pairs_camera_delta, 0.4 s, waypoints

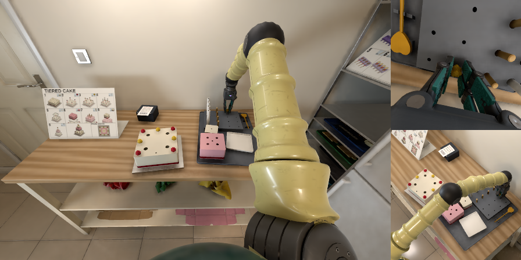R 231 -152 1082, 0 78 62, -100 -4 4, 20. Base. Head -37 38. Camera 616, 0 -78 -62

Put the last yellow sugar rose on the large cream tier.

position x=-1 y=-32 z=-26 rotation rx=-0.1 ry=+0.0 rz=-0.1 grip=-10 | base forward=+0 left=+0 turn_left=+0.0 | head pan=+0.1 tilt=+0.0
